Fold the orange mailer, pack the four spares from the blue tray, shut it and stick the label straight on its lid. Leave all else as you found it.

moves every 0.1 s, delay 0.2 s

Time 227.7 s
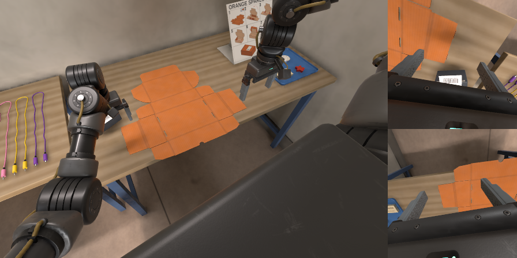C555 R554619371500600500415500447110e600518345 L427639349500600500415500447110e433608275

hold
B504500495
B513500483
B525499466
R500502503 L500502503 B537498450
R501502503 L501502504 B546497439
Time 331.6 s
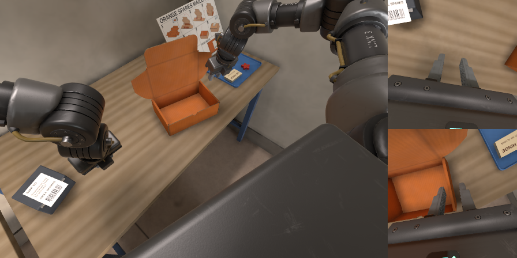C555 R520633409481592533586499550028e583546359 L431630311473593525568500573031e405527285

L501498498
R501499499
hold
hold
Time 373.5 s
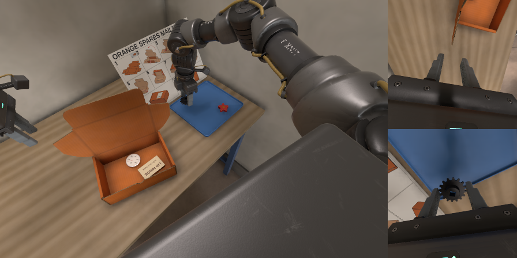C555 R491653395500600500549500413053e535554363 L392607316508600504545500411034e375513256

R499478496
R497473481
R496477464
R495482452
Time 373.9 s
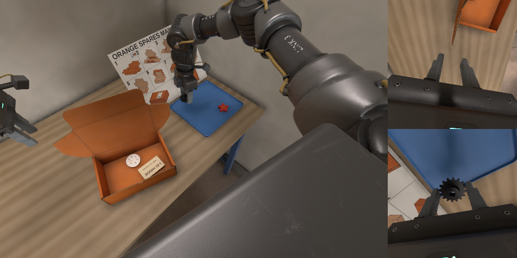C555 R491648394500600500549500413053e536551363 L392607316508600504545500411034e375513256

R495487447500501500500e513489501
R495490445e506491500
R494491445499501500500e499494499
R491491446e494496499
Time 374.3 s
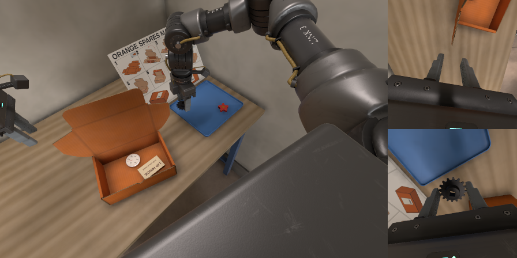C555 R489641375500600501548501412053e542545364 L392607316508600504545500411034e375512256

R488493446e485498498
R482494448e476498497
R477496450499501500500e466499494
R471499454
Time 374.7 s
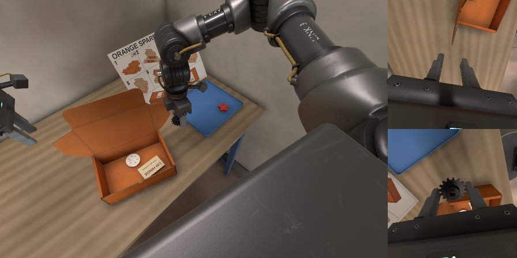C555 R485638353500600500548501412053e540543363 L392607316508600504545500411034e375512256

R465500458
R460503464500501500500
R455504469
R452507474
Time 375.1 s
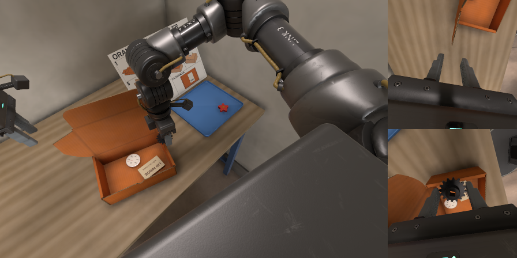C555 R472638334500600500547500412053e524544360 L392607316508600504545500411034e375513256

R450507479e453506476
R449508481e454505473
R449508482500501500500
R450510483
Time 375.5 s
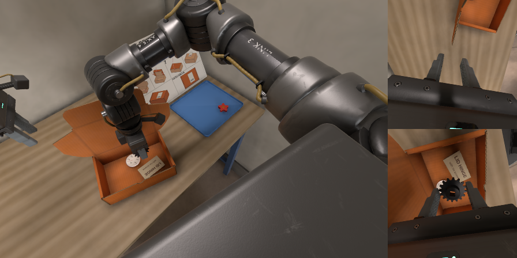C555 R452641324500600500546500411053e504547351 L392607316508600504545500411034e375512256

R453514484
R463525487
R475535492
R488543497
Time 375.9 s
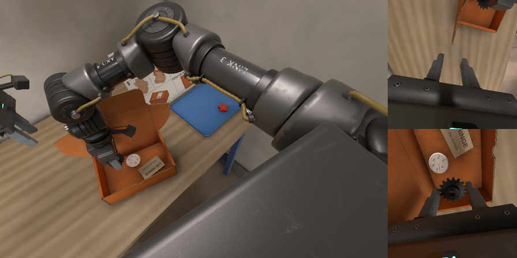C555 R433646317500600500545500411053e486551338 L392607316508600504545500411034e375513257

R497543500
R501537501
R501528501
R501520500
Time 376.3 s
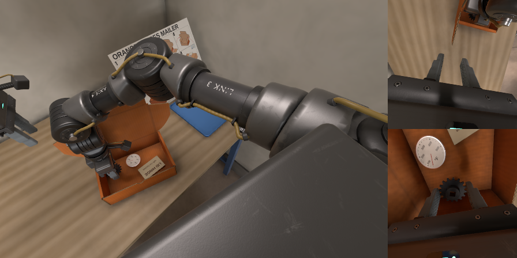C555 R428663316500600500545500411053e480563330 L392607316508600504545500411034e375513256

R500515499500500500511e498508495
R500509500
hold
hold
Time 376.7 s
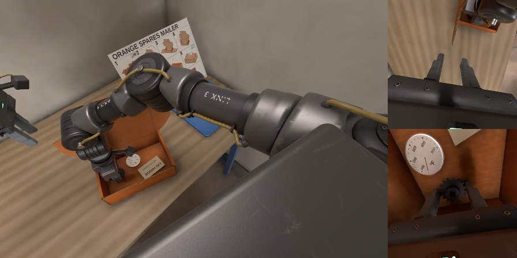C555 R428671316500600500545500411053e479570327 L392607316508600504545500411034e375513256

hold
hold
hold
R501489500
R501476500
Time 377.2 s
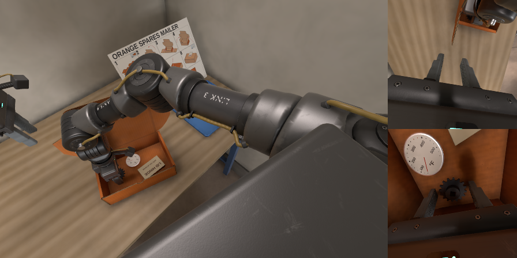C555 R428671316500600500545500411064e479570327 L392607316508600504545500411034e375513256

R500460501
R502451501
R512449504500497500500e514462520
R525458508500494500503e521465526
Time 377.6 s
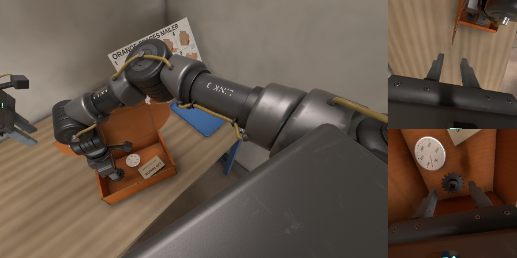C555 R428660316500600500545500411064e480564330 L392607316508600504545500411034e375513256

R538475515500490500500e531476532
R548491519499488500505e539486534
R553500520499486500500
R553501520500486500500
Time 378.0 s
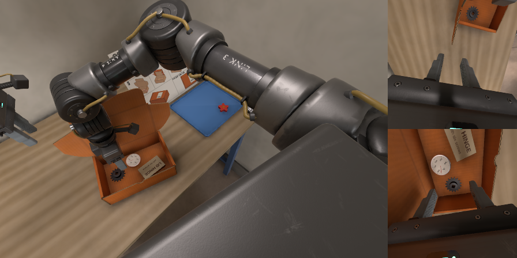C555 R439645320499600501554501416069e488550340 L392607316508600504545500411034e375512257

R553502519500486499500
R553502520500487499504
R552502521500486499500
R552502523500486500503e549494519
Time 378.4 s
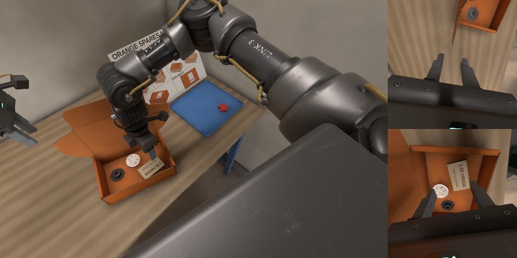C555 R461646328499600500569501428073e506548353 L392607316508600504545500411034e375513256

R550501525500486500500e548493515
R549501528500486499500e550495513
R547501530500486499500e553496511
R545501533500486500504e551495507
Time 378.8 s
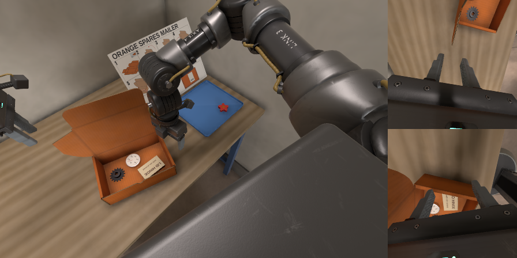C555 R482646338499600500582501443076e526546361 L392607316508600504545500411034e375512256

R543502536500486500500
R541501539500486500500
R538502540500486500500
R536502542500486500504e542504498
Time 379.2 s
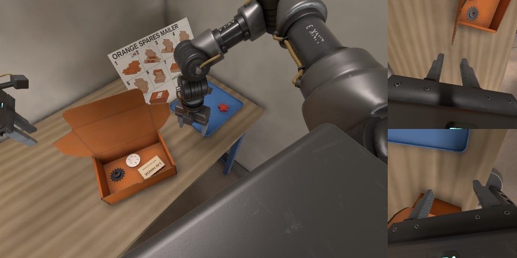C555 R500647352500600500592500461080e547544364 L392607316508600504545500411034e375512256

R534501544500486499500e536505497
R534501544500486499500e527503496
R533502545501486500500e523500496
R532500546501486500504e518498497
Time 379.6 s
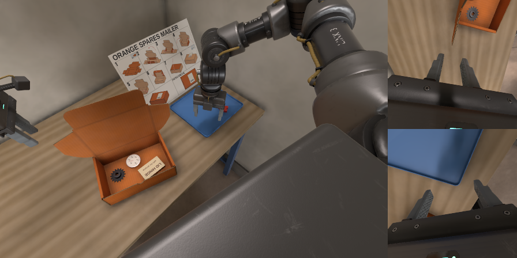C555 R515648370500600499598500480084e564546363 L392607316508600504545500411034e374512257

R533501546501486500500e517505497
R533502543500487500500
R527502535500489500500
R518499527501492500500
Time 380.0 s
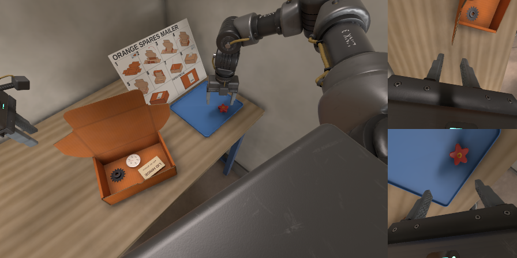C555 R529649388500600500600500499088e573546362 L392607316508600504545500411034e375512257

R510500514501495500500
hold
hold
hold
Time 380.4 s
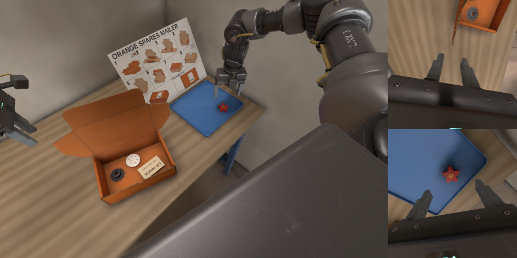C555 R535648398499600500600501509088e574547362 L392607316508600504545500411034e375512256

hold
R499509500500500500497
R499520500
R499534500
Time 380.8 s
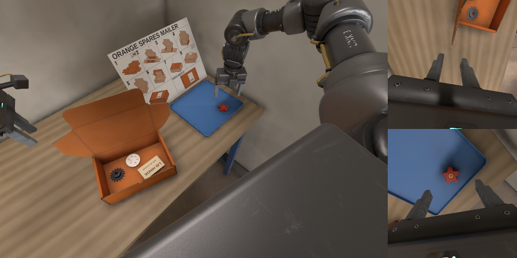C555 R535649398499600500600501509088e574547362 L392607316508600504545500411034e375512256

R499541500500500500497
R499539500
R499531500501500500497
R499521499
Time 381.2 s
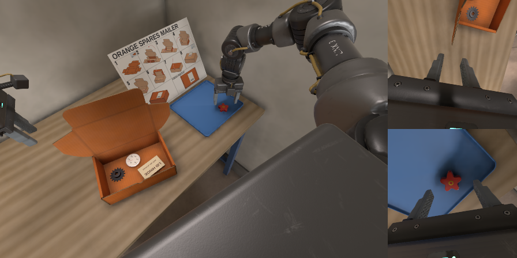C555 R535663398500600499600500510082e571555362 L392607316508600504545500411034e375512256

R500513499500500500497
R500506500
hold
hold
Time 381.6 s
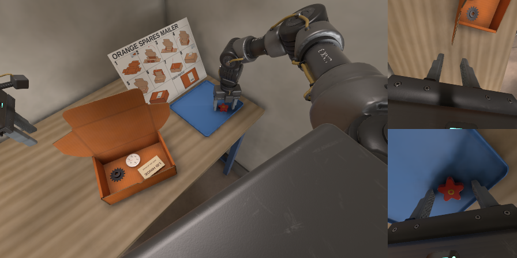C555 R535671398500600500600500509076e567562362 L392607316508600504545500411034e375512256

R500500500500500500497
hold
R500500500500500500497
hold
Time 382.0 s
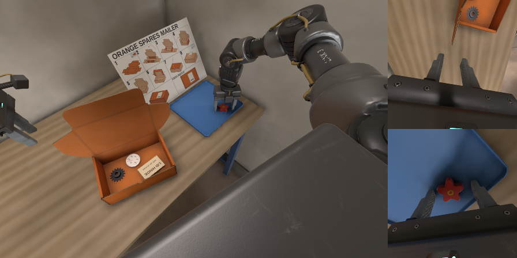C555 R535671398500600500600500509073e567562362 L392607316508600504545500411034e375512256

R500500500500500500497
hold
R500500500500500500497
hold
